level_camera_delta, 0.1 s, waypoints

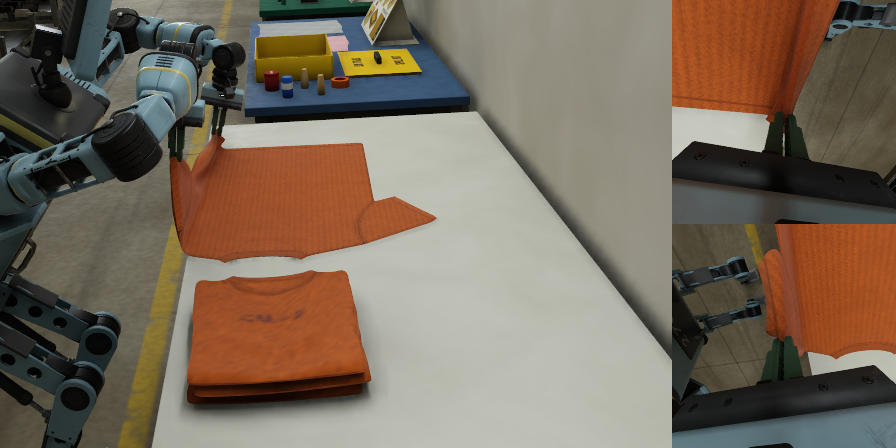R -363 605 1709, -13 99 -1, 99 13 4, 3. L -350 716 2213, -24 97 -2, -97 -24 -4, 5. Base. Camera 1584, -1 41 91, 100 3 0

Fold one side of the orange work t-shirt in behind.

R578501504500500507497 L524502501499500515502 B500500500
